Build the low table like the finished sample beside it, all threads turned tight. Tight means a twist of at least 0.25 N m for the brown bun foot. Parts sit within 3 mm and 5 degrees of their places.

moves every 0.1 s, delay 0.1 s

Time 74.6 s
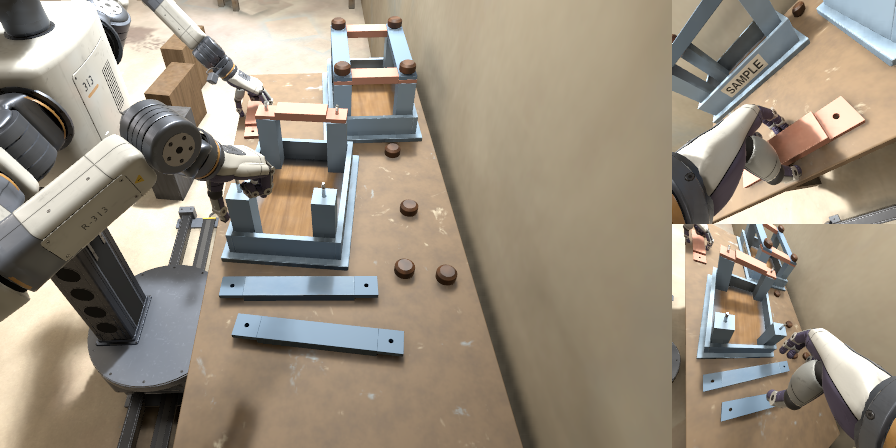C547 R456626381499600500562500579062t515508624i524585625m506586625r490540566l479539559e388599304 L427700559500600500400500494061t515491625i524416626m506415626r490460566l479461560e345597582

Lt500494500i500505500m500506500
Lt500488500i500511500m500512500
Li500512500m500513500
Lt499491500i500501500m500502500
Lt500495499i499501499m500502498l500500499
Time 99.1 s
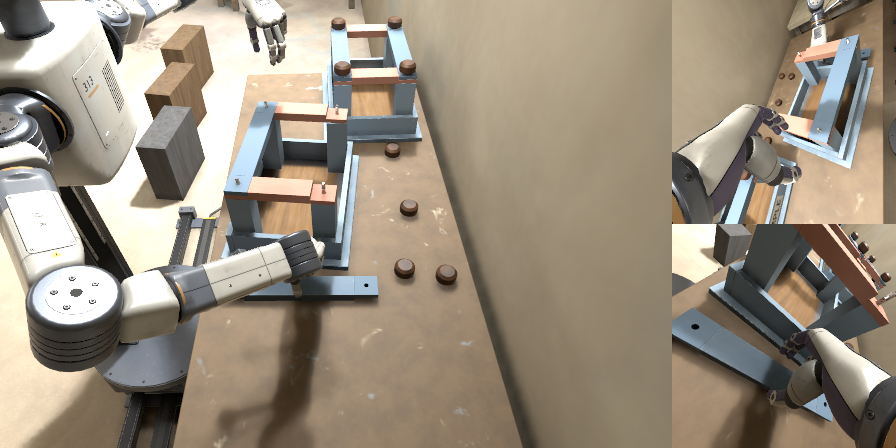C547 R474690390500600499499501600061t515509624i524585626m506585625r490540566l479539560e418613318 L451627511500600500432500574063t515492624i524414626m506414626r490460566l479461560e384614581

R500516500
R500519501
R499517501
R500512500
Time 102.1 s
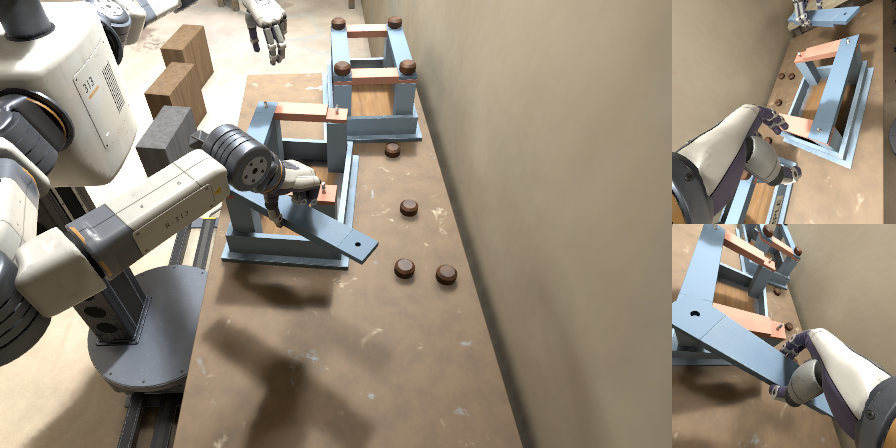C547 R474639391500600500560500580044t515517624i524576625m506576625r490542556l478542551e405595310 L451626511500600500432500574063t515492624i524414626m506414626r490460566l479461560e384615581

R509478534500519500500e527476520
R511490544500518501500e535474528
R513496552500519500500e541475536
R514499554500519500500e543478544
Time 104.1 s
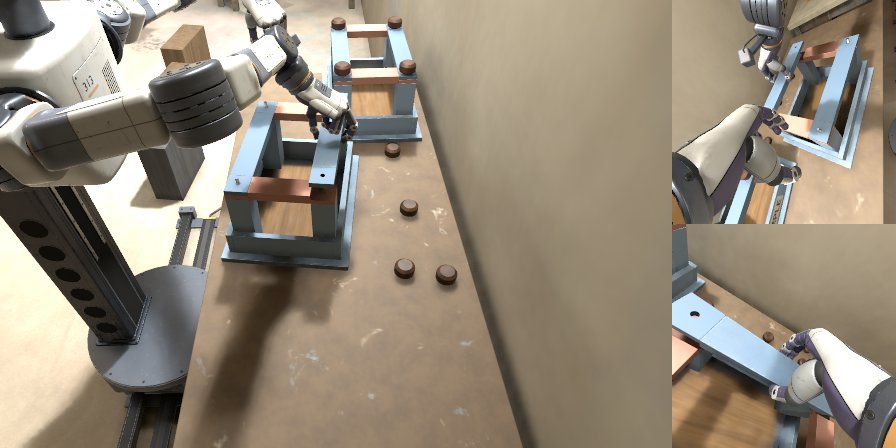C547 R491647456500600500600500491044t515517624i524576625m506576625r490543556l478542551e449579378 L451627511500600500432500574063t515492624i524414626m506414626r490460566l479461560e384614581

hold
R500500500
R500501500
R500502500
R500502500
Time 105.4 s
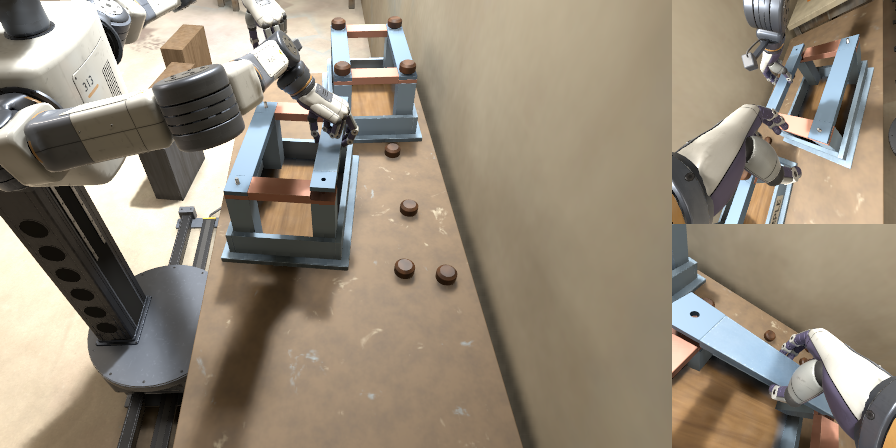C547 R491650456499600500600501491044t515517624i524576625m506576625r490543556l478542551e450581378 L451627511500600500432500574063t515492624i524414626m506414626r490460566l479461560e384614581

R498500499
R499500498
R501500498
R502501499
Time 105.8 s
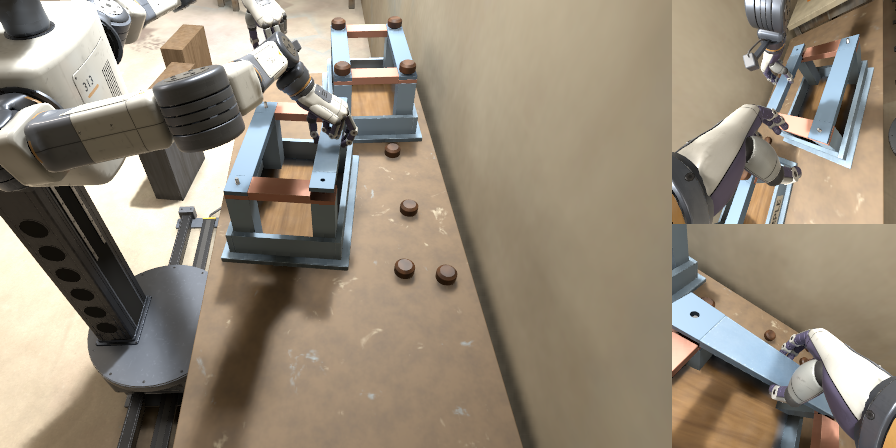C547 R491650456499600500600501491044t515517624i524576625m506576625r490543556l478542551e450581378 L451627511500600500432500574063t515492624i524414626m506414626r490460566l479461560e384614581

R501502500
R499503501
R499502501
hold
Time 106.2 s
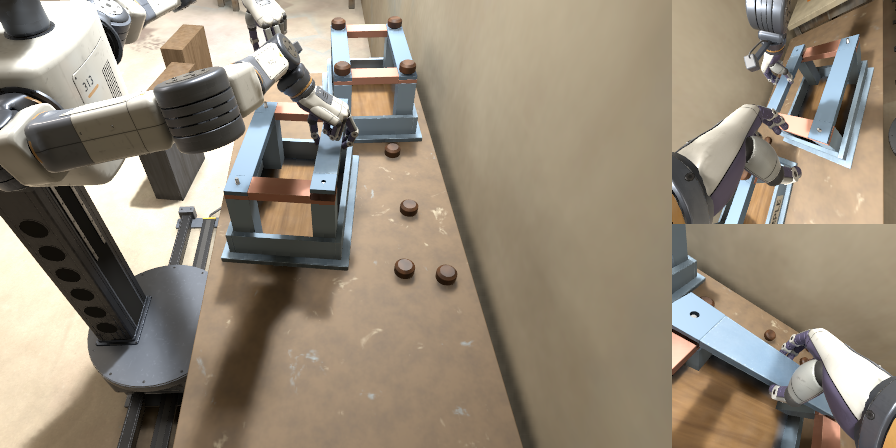C547 R491651455499600500600501491044t515517624i524576625m506576625r490543556l478542551e450582378 L451627511500600500432500574063t515492624i524414626m506414626r490460566l479461560e384614581

hold
R500502500
R500505500
R501505499
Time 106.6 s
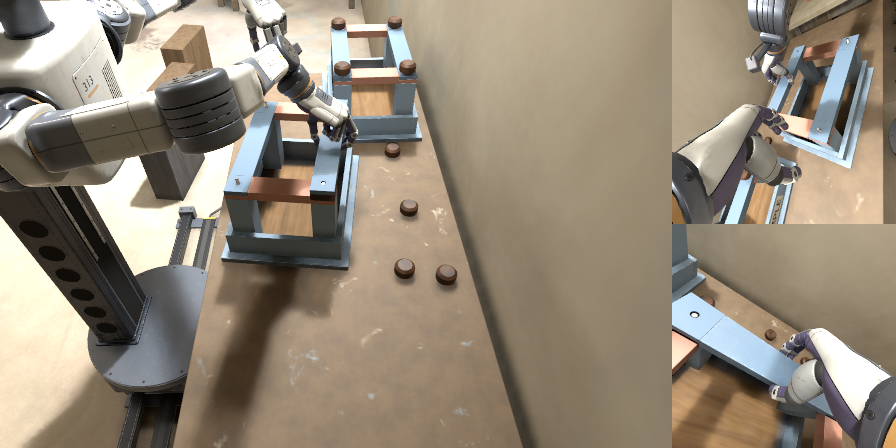C547 R491652456499600500600501491044t515517624i524576625m506576625r490543556l478542551e450582378 L451627511500600500432500574063t515492624i524414626m506414626r490460566l479461560e384614581

R502503499
R500501501
R498501503
R498502502
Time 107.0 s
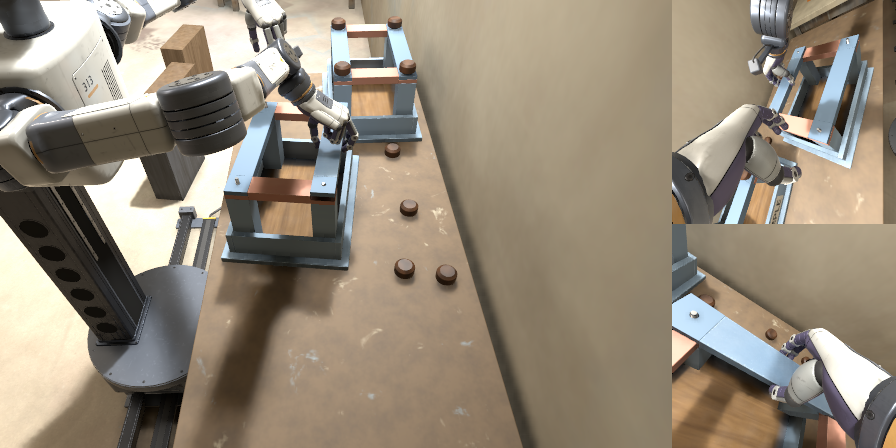C547 R491653456499600500600501491044t515517624i524576625m506576625r490543556l478542551e450583378 L451627511500600500432500574063t515492624i524414626m506414626r490460566l479461560e384614581

R500502500
R500504499
R500505499
R499504500
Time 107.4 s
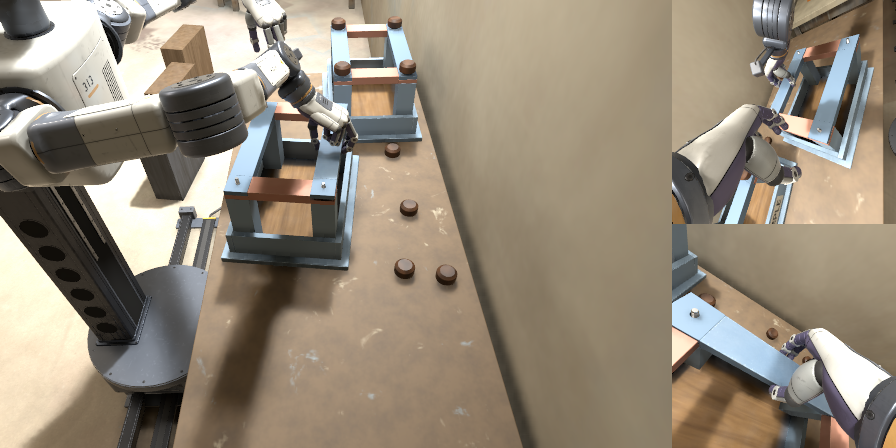C547 R491655456499600500600501491044t514517624i524576625m506576625r490543556l478542551e451584379 L451627511500600500432500574063t515492624i524414626m506414626r490460566l479461560e384614581

R500502500
hold
R500501500
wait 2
Rt501514498i500494499m500494499
Rt500499500i500499500m500499500
Rt500498500i500502500m500502500
Rt500496500i500504500m500504500
Rt500492500i500509500m500509500r500499502l500499501
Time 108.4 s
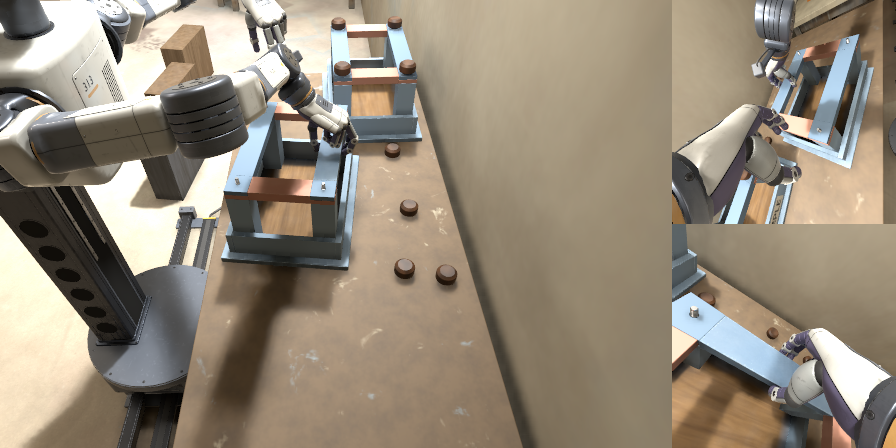C547 R491656456499600500600501491048t514514624i524578625m506578625r490543556l478542551e451584379 L451627511500600500432500574063t515492624i524414626m506414626r490460566l479461560e384614581

Rt500492500i500509500m500509500r500497503l501497503
R500500500t500495500i500505500m500505500r500498506l500499504
Rt501499500r500499504l500499503e499497500
Ri500499500r500500503l500499506
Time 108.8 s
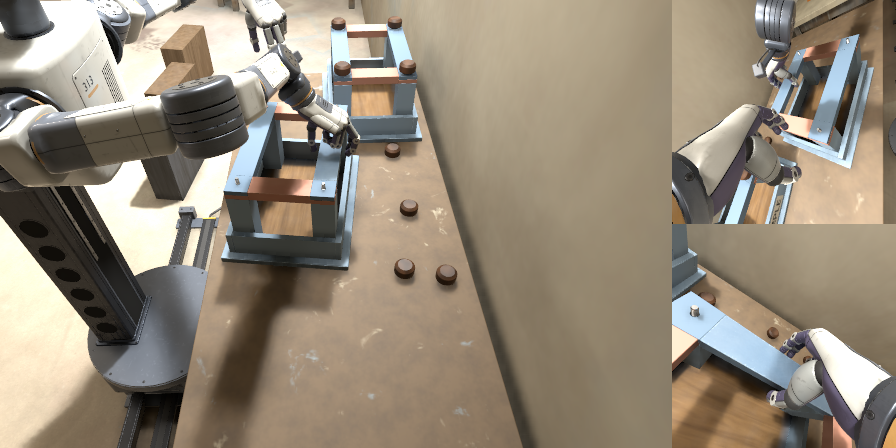C547 R491656456499600500600501491064t514507624i524586625m507586625r490540560l478540554e451585379 L451627511500600500432500574063t515492624i524414626m506414626r490460566l479461560e384614581

Rr500500502
R500497500t500501500r500500502
R500492500r500500502
R500484500r500500502
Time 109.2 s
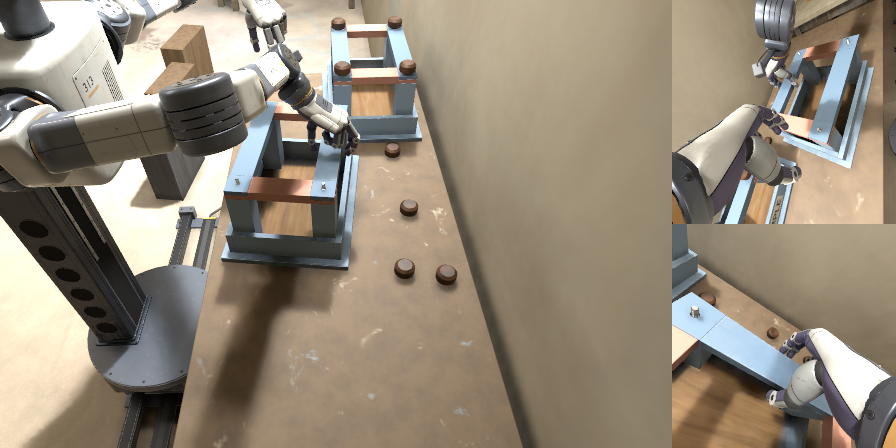C547 R491655456499600500600501491063t515508624i524585625m507586625r490540563l478539559e450584379 L451627511500600500432500574063t515492624i524414626m506414626r490460566l479461560e384615581

R500474500r500500502
R500466500r500500502e494482496
R500458500e492477495
R500455500e492478497
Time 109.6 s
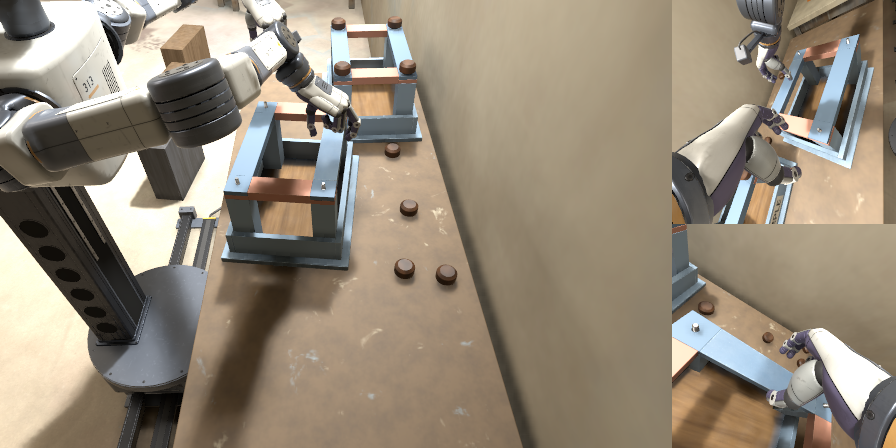C547 R491643456499600500600501491062t515508624i524585625m507586625r490540565l478539559e449579378 L451627511500600500432500574063t515492624i524414626m506414626r490460566l479461560e384615581

R500453500e491479497
R500458500e492482498
R500462500e493484499
R500471500e494487500
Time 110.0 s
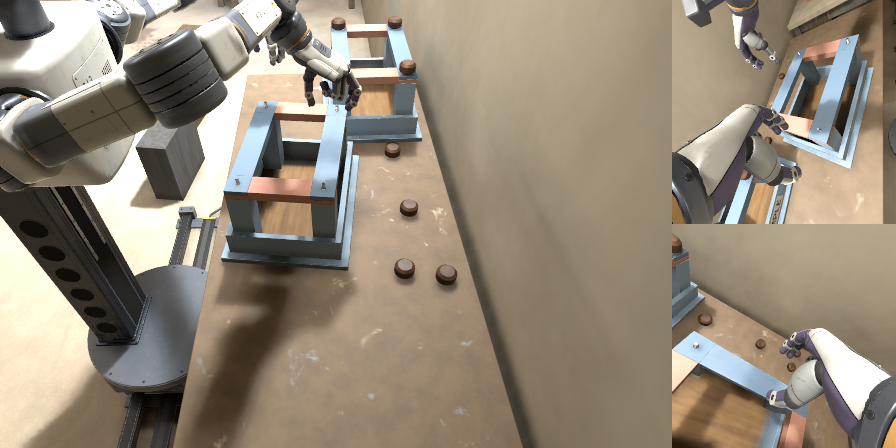C547 R491624456499600500600501491062t515508624i524585625m507586625r490540566l478539559e445570377 L451626511500600500432500574063t515492624i524414626m506414626r490460566l479461560e384614581

R500479500
R500489501
R500496500
hold
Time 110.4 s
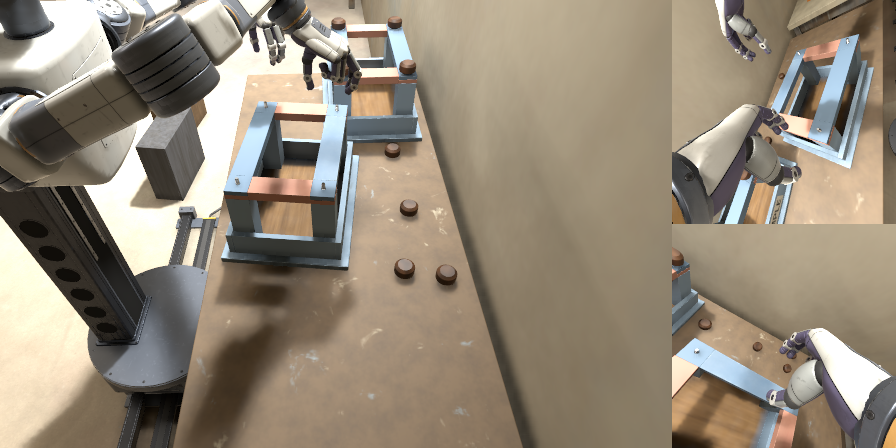C547 R491616456499600500600501491062t515508624i524585625m507586625r490540566l478539559e444566377 L451627511500600500432500574063t515492624i524414626m506414626r490460566l479461560e384614581

hold
R500500500
B500500505
B500500519
R500500501 B500500537
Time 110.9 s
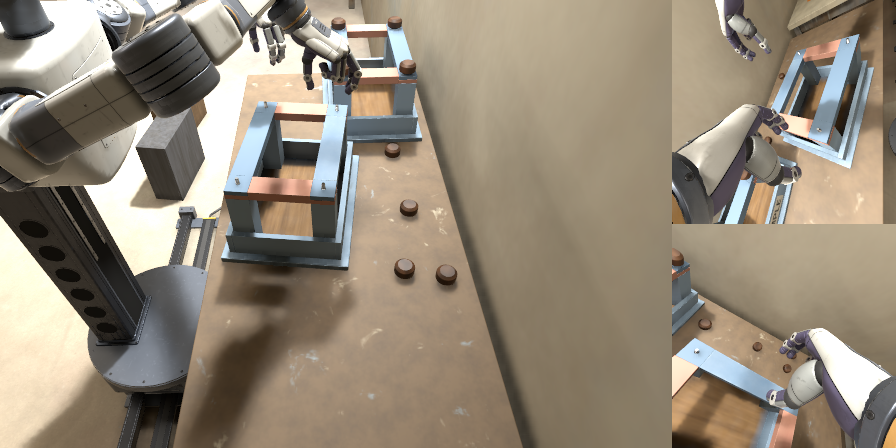C547 R491616456499600500600501491062t515508624i524585625m507586625r490540566l478539559e444566377 L451627511500600500432500573063t515492624i524414626m506414626r490460566l479461560e383614581

B500500551
B500500555
B500500550
R500500499501500500500 B500500536
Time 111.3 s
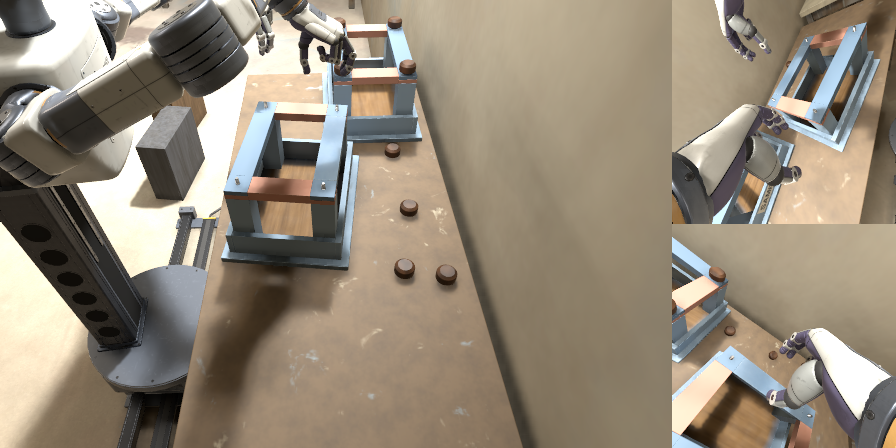C547 R487616476499600499600501505062t515508624i524585625m507586625r490540566l478539559e452566391 L440627525500600500423500563063t515492624i524414626m506414626r490460566l479461560e363614585

R501500498 B500500518
hold
hold
hold
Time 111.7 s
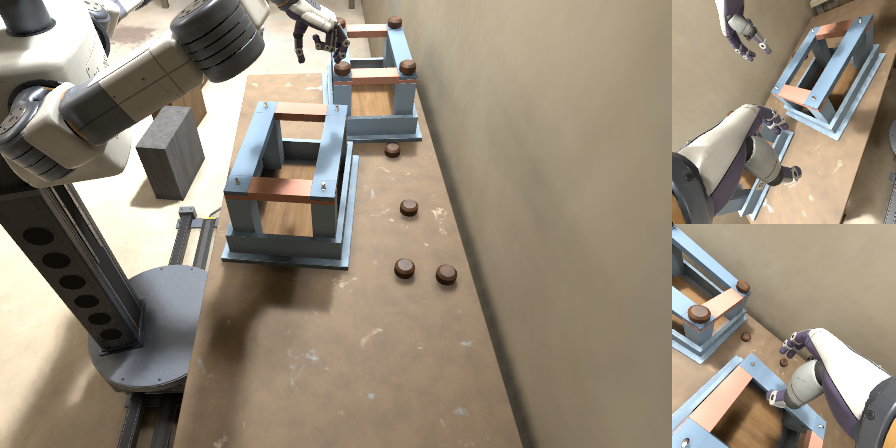C547 R485616486499600500599501512062t515508624i524585625m507586625r490540566l478539559e455566398 L434627531500600500418500558063t515492624i524414626m506414626r490460566l479461560e353614585

hold
hold
R500501500 L500501500
R500507500e500507500 L500507500e500507500
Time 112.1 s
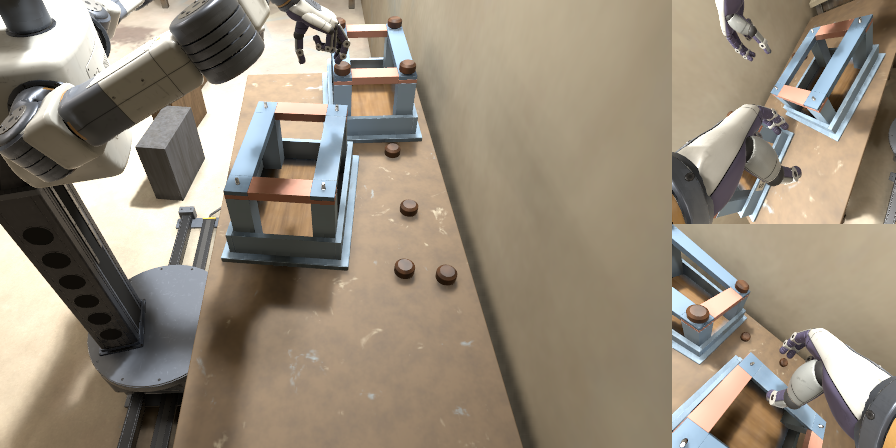C547 R485616485499600500599501512062t515508624i524585625m507586625r490540566l478539559e455566398 L434627531500600500419500558063t515492624i524414626m506414626r490460566l479461560e354614585

R500516500e500516500 L500516500e500516500
R500523500e500522500 L500523500e499521500
R501526500e501524500 L500526500e498522500
R500526500e501524500 L500525500e498522500
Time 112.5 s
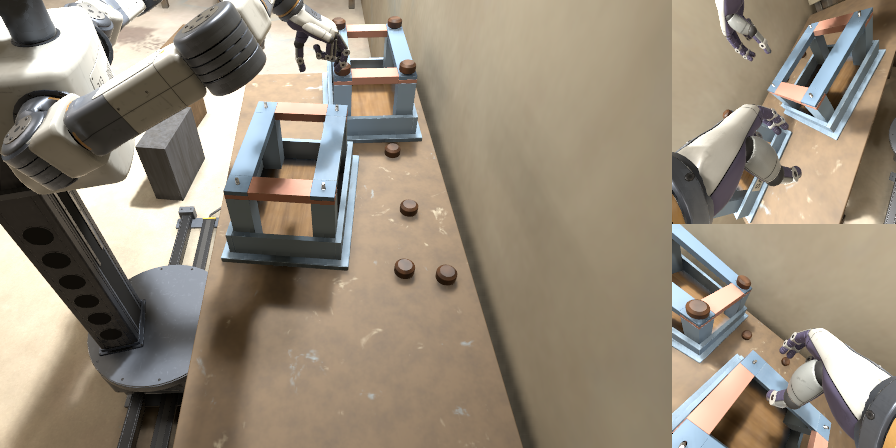C547 R485623485499600500599501512062t515508624i524585625m507586625r490540566l478539559e455572398 L434633531500600500418500558063t515492624i524414626m506414626r490460566l479461560e353620585

R500523500e500522500 L500523500e499521500
R500518500e499520500 L500519500e502522500
R500509500e499514500 L500510500e504517500
hold
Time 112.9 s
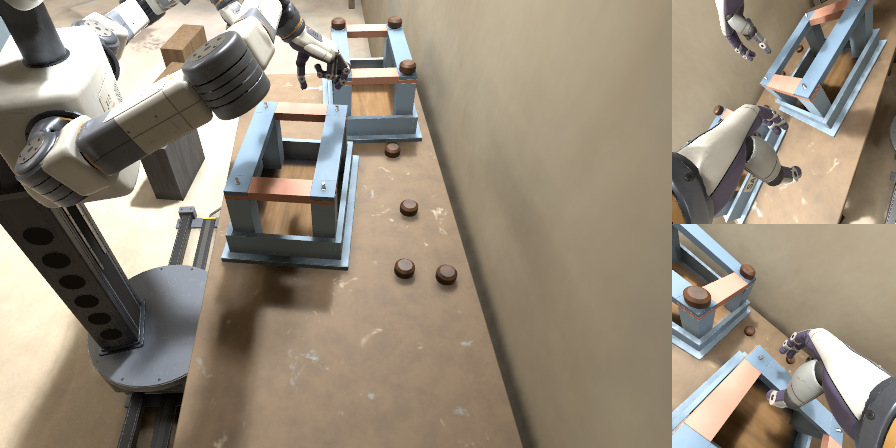C547 R485633485499600500599501512062t515508624i524585625m507586625r490540566l478539559e455581398 L434643531500600500418500558063t515492624i524414626m506414626r490460566l479461560e353629585

hold
hold
hold
R501501499t500501500i500499500m500499500
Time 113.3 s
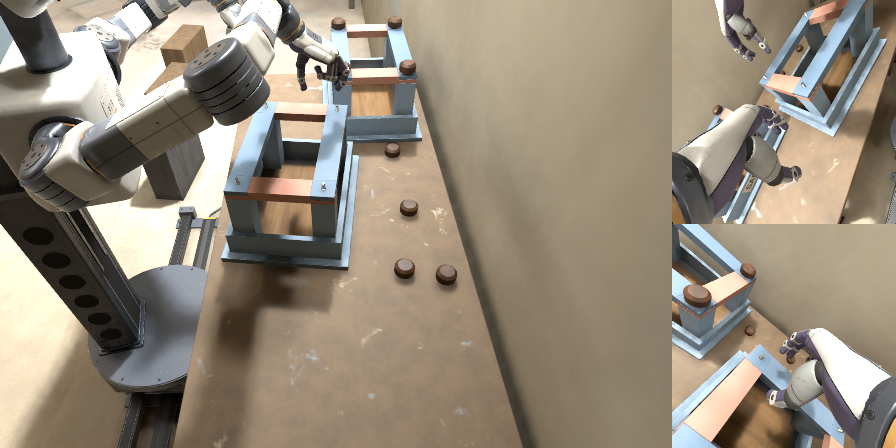C547 R485633485499600500599501512062t515508624i524585625m507586625r490540566l478539559e455583398 L434643531500600500419500558063t515492624i524414626m506414626r490460566l479461560e354631585

R503501495500499500500t500504500i500498500m500498500
R506501489500498500500t500512499i499494500m500494499r500500498l501501499
R512500480500496500500t500505500i500497500m500498500r499500500l501500500
R517500471500495500500t501513499i500493500m500493499r500500498l501501498
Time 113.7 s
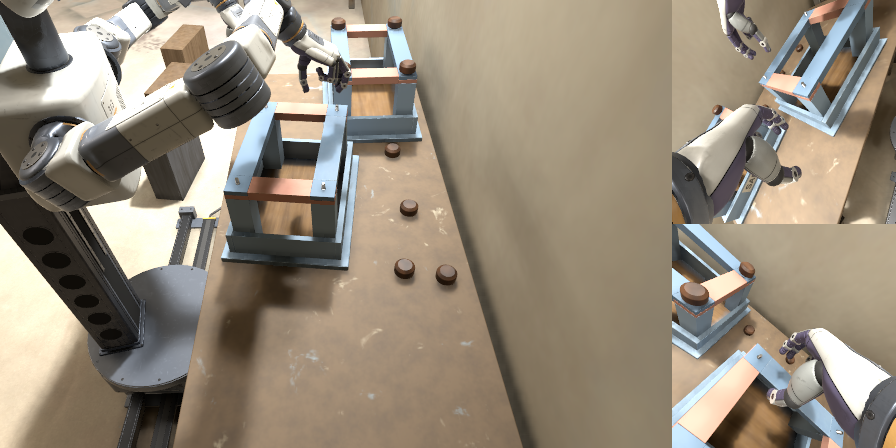C547 R486633483499600500599501513056t515512624i524583625m506584625r490540566l478539559e456583395 L434643531500600500418500558063t515492624i524414626m506414626r490460566l479461560e354631585

R521500462500493500500t500495500i500501500m500501500r500500501l500500501e501507460
R525500457500492500500i500502500m500501500e498508455
R526500454500492500500e496509454
R525501456500492500500
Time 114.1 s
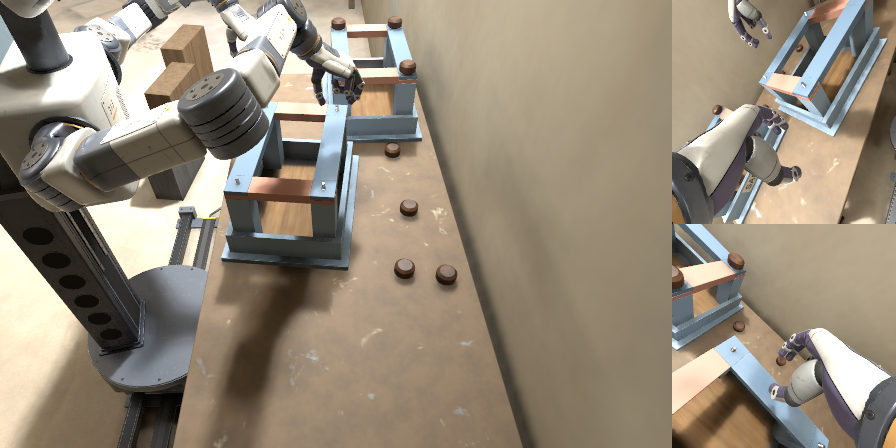C547 R495633468499600500597501523051t515515624i523581625m507581625r490540565l479539559e456586379 L434644531500600500418500558063t515492624i524414626m506414626r490460566l479461560e354631585

R525503457500492500500
R525506458500492499500
R523514461500492499500
R521522463500492500500e493518471
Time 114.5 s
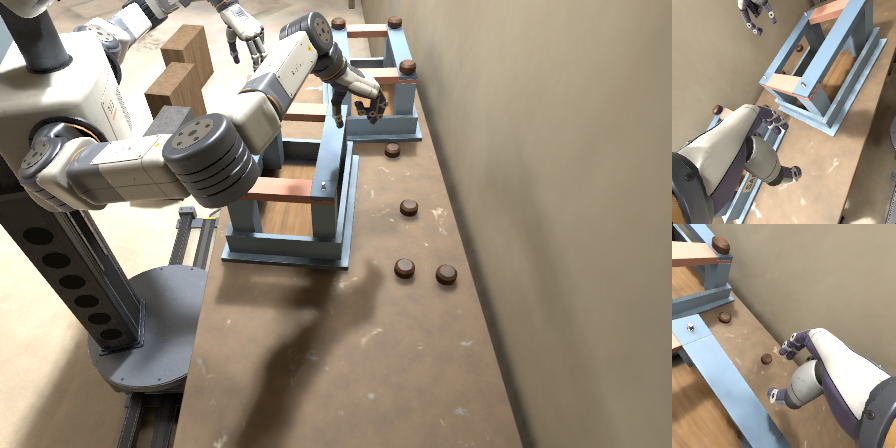C547 R506634449499600500594501535056t515511624i524582625m507582625r490540566l479539560e454593362 L434643531500600500418500558063t515492624i524414626m506414626r490460566l479461560e354631585

R519529466500492500500
R518534468500492500500
R517538470500492500500
R518539470500492500500
